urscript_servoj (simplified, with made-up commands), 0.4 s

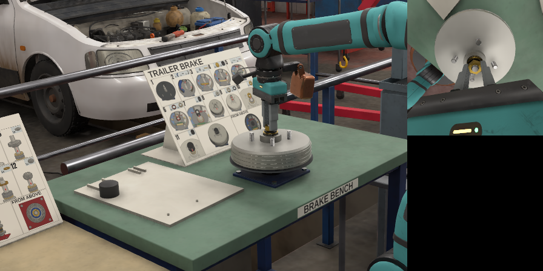R joints 16 -17 118 0 79 111, 459 -112 942, 0 0 -100, 80 -60 0, 26. Camera -313 1446 1466, 51 -81 -30, -85 -52 -5
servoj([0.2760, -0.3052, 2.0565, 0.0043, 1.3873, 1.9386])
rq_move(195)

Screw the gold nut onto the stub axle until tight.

servoj([0.2749, -0.3050, 2.0564, 0.0007, 1.3861, 2.8353])
rq_move(255)
